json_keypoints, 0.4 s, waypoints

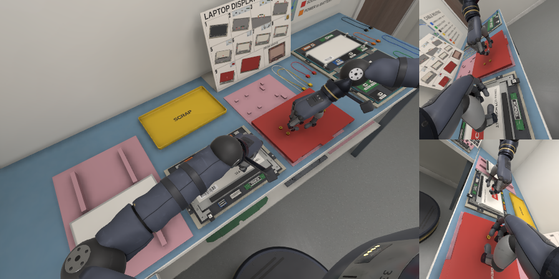R 431 -299 38, 1 2 -100, 37 93 2, 9, tips 18 29 106, 18 65 108, 7 43 74, -10 40 66, -22 39 59. L 437 -83 39, 2 -3 -100, -32 95 -4, 10, tips 18 -30 107, 18 -65 108, 7 -44 74, -10 -41 65, -22 -39 59. Base. Camera 216 185 634, 50 -30 -82, -57 -82 -5
{"right": {"points": [429.6, -302.0, 158.2, 425.3, -313.0, 37.9, 436.2, -285.6, 38.6], "thumb": [17.6, 29.4, 106.2], "index": [18.0, 64.5, 107.9], "middle": [6.6, 43.3, 73.8], "ring": [-10.2, 40.4, 65.6], "little": [-21.5, 38.8, 59.2]}, "left": {"points": [435.0, -78.6, 158.6, 432.7, -68.8, 38.1, 442.1, -96.8, 39.3], "thumb": [17.7, -29.7, 106.8], "index": [17.7, -65.1, 108.0], "middle": [6.6, -43.5, 73.7], "ring": [-10.2, -40.6, 65.1], "little": [-21.6, -38.6, 59.3]}, "base": [0.0, 0.0, 0.000]}

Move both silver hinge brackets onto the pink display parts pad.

{"right": {"points": [412.7, -179.0, 162.7, 409.6, -192.8, 42.6, 416.8, -164.1, 42.8], "thumb": [18.1, 29.0, 106.3], "index": [18.5, 64.7, 107.9], "middle": [6.6, 44.0, 73.0], "ring": [-10.2, 40.3, 65.9], "little": [-21.3, 38.8, 59.4]}, "left": {"points": [420.2, 65.8, 161.9, 417.7, 79.5, 41.8, 423.2, 50.2, 42.0], "thumb": [17.7, -29.8, 106.8], "index": [18.2, -65.2, 108.0], "middle": [6.6, -43.4, 73.7], "ring": [-10.2, -40.1, 65.4], "little": [-21.2, -38.7, 59.5]}}
